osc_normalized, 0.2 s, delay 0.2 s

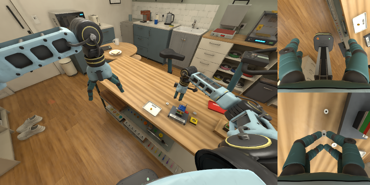R 468 -470 69, -1 1 -100, -67 74 1, 7, tips 18 -11 130, 19 13 131, -19 7 129, -19 -7 129. L 457 -2 312, 0 0 -100, 0 -100 0, 112, tips 19 66 131, 19 -66 131, -19 -66 131, -19 66 131. Base. Camera 130 -31 605, 65 -25 -71, -35 -94 0

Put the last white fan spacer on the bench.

[0.016, -0.016, -0.061, 0.000, 0.000, 0.000, 1.00, 0.000, 0.007, -0.001, 0.000, 0.000, 0.000, 0.000, 0.000, 0.000, 0.000, 0.010, -0.008, 0.000, 0.000, 0.000, 0.000, 0.000, 0.000, -1.00, 0.000, 0.000, 0.000, 0.000, 0.000, 0.000, 0.000, 0.000, 0.000, 0.000, 0.000, 0.000, 0.000, 0.000, 0.000]
